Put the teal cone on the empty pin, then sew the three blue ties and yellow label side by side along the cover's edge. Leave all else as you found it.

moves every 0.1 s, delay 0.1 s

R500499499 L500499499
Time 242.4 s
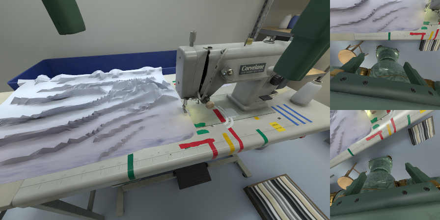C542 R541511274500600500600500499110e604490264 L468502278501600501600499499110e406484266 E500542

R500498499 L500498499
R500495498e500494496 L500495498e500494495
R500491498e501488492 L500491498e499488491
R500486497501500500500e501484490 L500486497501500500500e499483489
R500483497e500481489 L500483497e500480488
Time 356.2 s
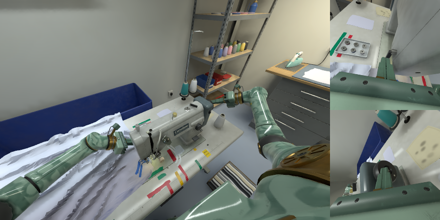C542 R575613391424551539564571531000e595591300 L462639341571558539550496414000e404582254 E472542

R473520525
R468492531
R481465513
R499457488
R513478467e518511473
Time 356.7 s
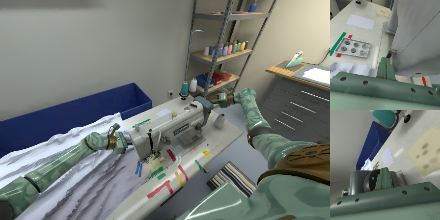C542 R569615399424552539564570531000e592588306 L462640340571558539550496414000e404582253 E472542

R517507460
R505534479
R487542504
R473520524
R468493532
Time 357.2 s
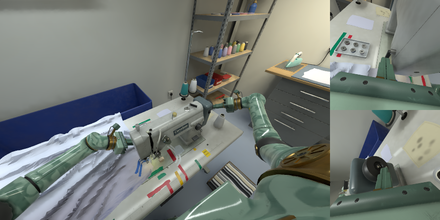C542 R574622392423551539563571532000e592592303 L462639341571558539550496414000e404582254 E472542

R481465514
R498456489
R512478467
R517506460e514517469
R505533478e496514487
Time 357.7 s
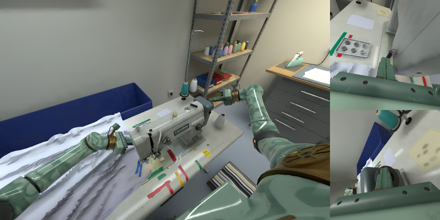C542 R572611394424552539564570531000e593589303 L462640340571558539550496414000e404582253 E472542

R488542503
R473522524
R468494532
R480468514
R496459491
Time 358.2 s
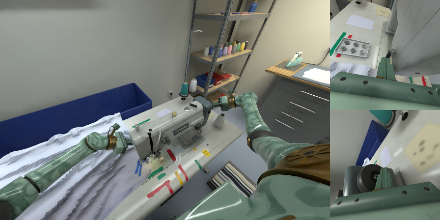C542 R569621399423552538563571532000e587588309 L462639340571558539550496414000e404582253 E472542

R500470484
R497485488
hold
hold
hold
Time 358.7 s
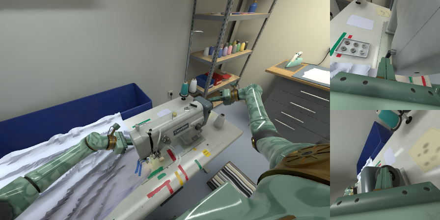C542 R570611397424553538564570531000e591589306 L462639341571558539550496414000e404582254 E472542

R511501497 L502507507
R526507493501499500500 L504514515
R530517480504497492500 L509512514
R524524468507495485500 L513505508
R518526461508495482500e509525459 L510501500
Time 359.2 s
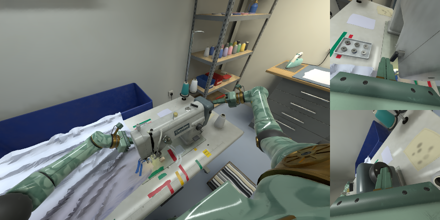C542 R579615393425555538566566534000e595588304 L464644345572558539550496414000e413584258 E472542

R514526459508494482510 L504500494
R511527459509492484506 L498500492
R507527459509490486500 L492498489
R500527458509486488507 L489495487
R494527458509482491512 L489491487
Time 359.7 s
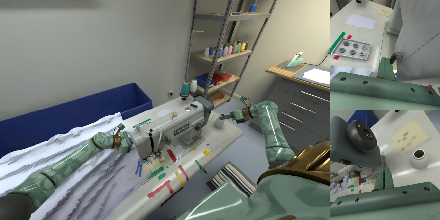C542 R586630371440570539577537553002e598600280 L465644344571558540551497414000e411584256 E472542

R492528458509481492500e489514471 L492488489
R491528458508480492518e488513471 L495486490
R491527458508481492500e488511471 L497483492
R491527458508481493524e488510471 L500483494
R492528459508481493500 L501487499
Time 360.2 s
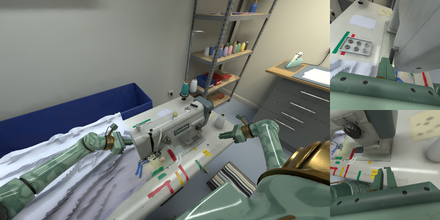C542 R581646346439574529554512583026e591609260 L459638340570559540551497414000e401580252 E472542

R493527462508482493500 L499491502
R496516476505489495500 L490484492
R498505492501496498500 L481477479
R498499499500499500500 L486483482
L495493493
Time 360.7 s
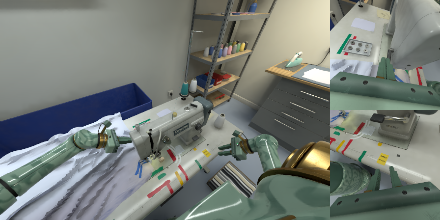C542 R578655334440577523536500593026e587610252 L454630337571558539551496414000e395577249 E472542

R501500501
hold
hold
hold
R484515502500495500500 L500500499
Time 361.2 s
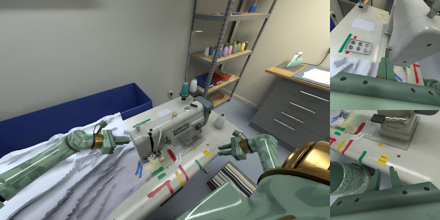C542 R578655334440577523536500593026e587610253 L453628335571558539550496414000e393576247 E472542

R470530505500491500500
R473528505500493500500e479509514
R484518503
R493509500
hold
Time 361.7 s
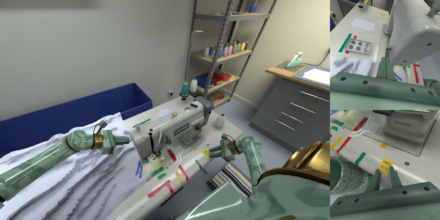C542 R568666336438576517527500596026e580614258 L453628335571558539550496414000e393576247 E472542

R499502499500500500474
hold
hold
hold
hold
hold
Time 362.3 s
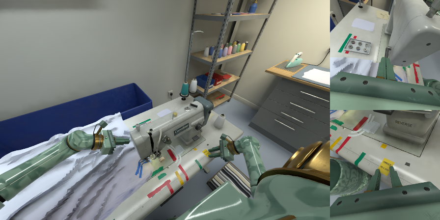C542 R568666336438576518527500596026e580614258 L453628335571558539550496414000e393576247 E472542

hold
hold
hold
hold
R496482496499501500500
R491465491497503500500
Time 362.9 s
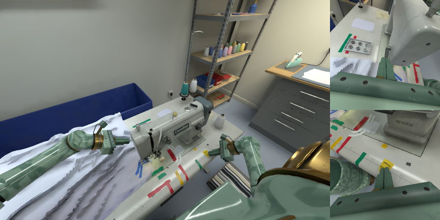C542 R568666336438576517527500596001e580614258 L453628335571558539550496414000e393576248 E472542

R483466490492508500500
R474477492486515501500e500499491
R469483494483518502500e496501496
R468485495482518502500e498501499
R468485494482518501500e500500502
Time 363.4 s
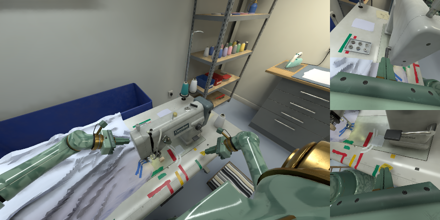C542 R557652331441579515545517588001e582613251 L453628335571558539550496414000e393576247 E472542

R469485494483518501500e500500504
R469485494483518501500e500500506
R468485494482518502500e499501509
R468487493482518502500
R467490491483518501500
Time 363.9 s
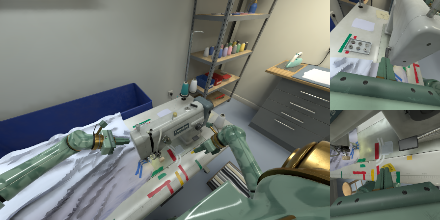C542 R539644328444582508570542557001e581613254 L453628335571558539550496414000e393576247 E472542

R469495487486517497500e491503503
R471501483490516491500e484505498
R472508479494514485500e478507493
R472514475497512480500e472507490
R473517472499511478500e466507488
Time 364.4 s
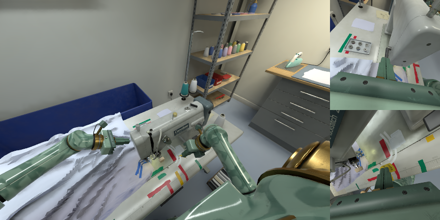C542 R523644321457590506588541523000e575615254 L453629335571558539550496414000e393576247 E472542

R472518472500511479500
R468516477505510482500
R463513483510508487500e478501494
R457511490517507492500e488501502
R452509496522505496500e490501508
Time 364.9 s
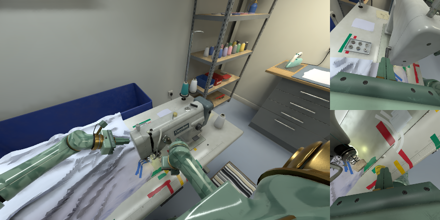C542 R505652308492598517600507505000e558618248 L453628335571558539550496414000e393576247 E472542

R451508500524504497500e485501512
R454508503525505498500
R468507514524507498500
R483507524521509499500
R493512521515508499500
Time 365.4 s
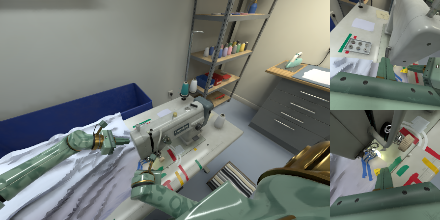C542 R481657311505579561600499493000e546618256 L453629335571558539550496414000e393576247 E472542

R497516510508505500500
R498515497504503500500e497500504
R498511489e500500503
R499506491
hold
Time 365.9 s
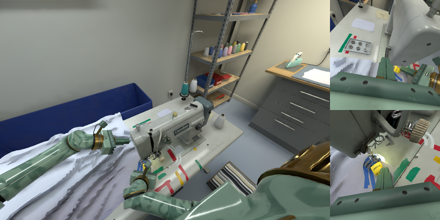C542 R479664313510571569599500486000e543618257 L453629335571558539550496414000e393576247 E472542

hold
hold
R496492495500489500500
R491486491500479500500
R488490492500476500500
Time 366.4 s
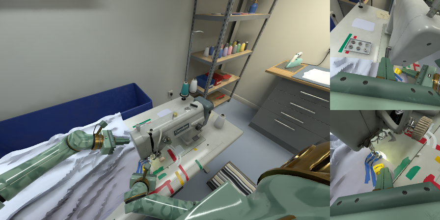C542 R477662310502572570600500497000e546618258 L453629335571558539550496414000e393576247 E472542

R484497497500475500500e520499528
R481502501500475500500e516497535
R481505503500477500500e511496534
R489504502500486500500
R497501501
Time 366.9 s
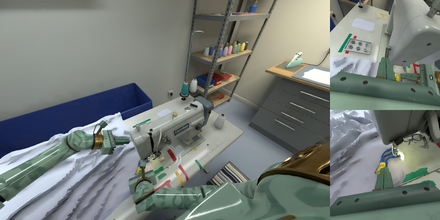C542 R469662309473572564592499539000e555617272 L453628335571558539550496414000e393576247 E472542

hold
hold
R506500499500506500500
R513500499501513501500
R515501499502516501500
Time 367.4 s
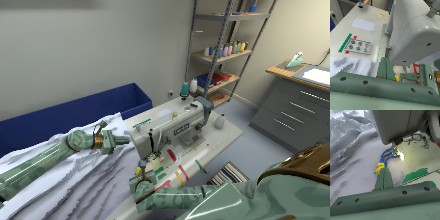C542 R471662309477571566595500532000e555618270 L453628335571558539550496414000e393576247 E472542

R515502502502517500500
R515502505502516500500
R515503506501513500500
R514503507501508500500e502500500
R511502508e507499506
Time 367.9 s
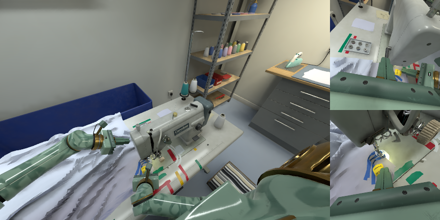C542 R478663312494570571600500508000e553618262 L453628335571558539550496414000e393576247 E472542

R507501506
hold
hold
hold
R503500500
R506500500
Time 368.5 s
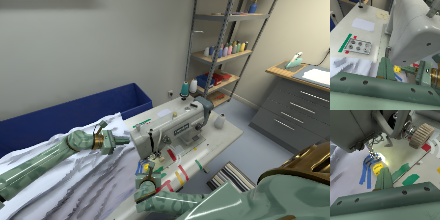C542 R481664314495569572600500507000e555618264 L453629335571558539550496414000e393576247 E472542

R507500500
R507500500
hold
hold
R500500499
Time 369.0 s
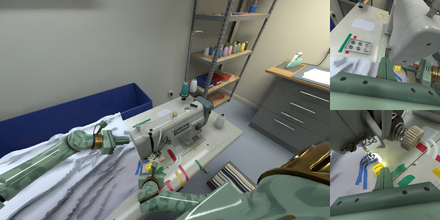C542 R483664314495569572600500507000e557618264 L453629335571558539550496414000e393576247 E472542

hold
R500500500500499500500
R498499503502495500500
R496499506503492500500
R497500504502494500500
R499500502501497500500
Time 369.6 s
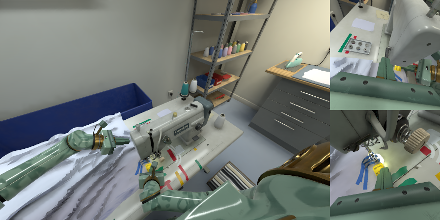C542 R482664315489567573599500515000e560618267 L453629335571558539550496414000e393576247 E472542

hold
hold
R500502499
R500505500
R499504502
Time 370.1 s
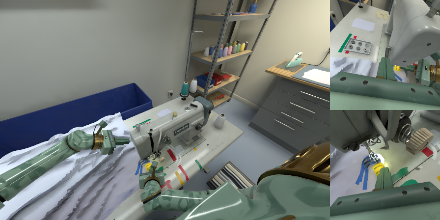C542 R482665315488567573599500516000e560618268 L453629335571558539550496414000e393576247 E472542

R497501505
R497500506
R497500506500500501500
R498500504
hold
